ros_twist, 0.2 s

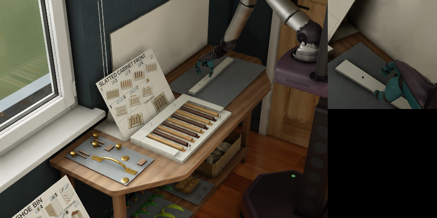R 602 -47 69, 2 -1 -100, 100 2 2, 48, tips 15 15 124, 24 78 126, 6 78 125, -10 40 66, -21 39 59. Base. Camera -543 1997 1382, 47 -69 -55, -83 -56 -1

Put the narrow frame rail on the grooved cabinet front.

twist: {linear: {x: 0.005, y: -0.222, z: -0.013}, angular: {x: 0.00, y: -0.02, z: 0.01}}
gripper: {position: 0.048}
thumb: {thumb_x: 0.000, thumb_y: 0.000, thumb_z: 0.000}
index: {index_x: 0.000, index_y: 0.000, index_z: 0.000}
middle: {middle_x: 0.000, middle_y: 0.000, middle_z: 0.000}
ring: {ring_x: 0.000, ring_y: 0.000, ring_z: 0.000}
little: {little_x: 0.000, little_y: 0.000, little_z: 0.000}
cmd_vel: {linear: {x: 0.000, y: 0.000}, angular: {z: 0.00}}
